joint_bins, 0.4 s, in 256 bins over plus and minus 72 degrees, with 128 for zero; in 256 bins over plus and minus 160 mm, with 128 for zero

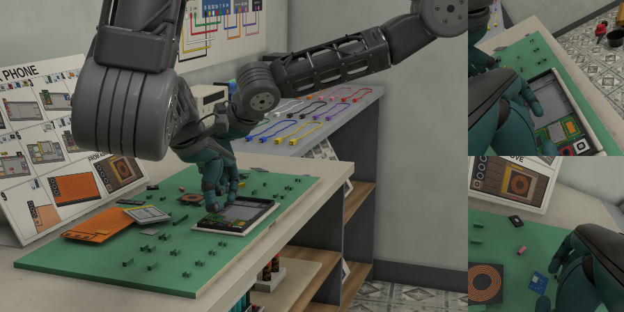R joints -50 15 -17 124 -40 -52 73, 217 -225 32, 3 5 -100, 85 -52 0, 19, tips 16 23 106, 17 70 107, 6 43 74, -10 40 66. L joints -1 28 -69 112 32 -55 -24, 120 -53 40, -17 1 -99, 0 100 1, 21, tips 17 -22 106, 17 -72 108, 7 -44 73, -10 -40 65. Torso joints 534. Base. Camera -336 1023 419, 37 -90 -24, -93 -38 -1

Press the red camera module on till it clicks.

128 128 128 128 128 128 128 51 128 128 128 128 128 128 128 128 128 128 128 128 128 129 128 130 129 127 128 55 128 128 128 128 128 128 128 128 129 128 128 128 128 128 128 128
